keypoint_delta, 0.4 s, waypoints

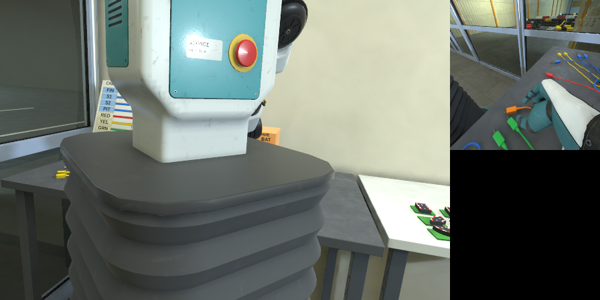R -140 336 997, 0 79 -62, -100 0 -1, 16, tips 15 25 124, 15 69 125, 6 43 74, -10 40 66, -21 39 60. Base. Camera 395, 1 23 97, 100 -6 0

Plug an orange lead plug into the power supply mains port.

R492508495500500503509500501t501501499i500497499m500500500r500500499l501500499 B500500501
